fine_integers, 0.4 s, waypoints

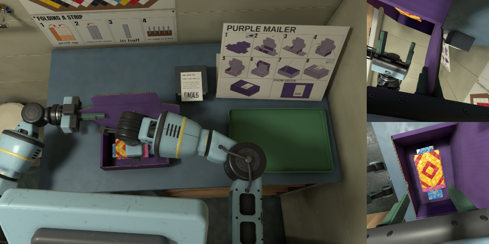R 503 14 948, 1 8 -100, 100 3 1, 81. L 607 125 975, 0 -100 -9, 99 1 -13, 3. Base. Camera 257 -141 1945, 30 0 -95, -4 -100 -1
50257,1351,94803,-21503,-22266,-971,8129,60670,12476,97453,12037,13763,-12587,273,0,0,0

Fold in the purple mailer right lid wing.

50609,-8969,96610,-19568,-20179,-4301,5529,60692,12480,97276,12037,13777,-12569,461,-19,16,4
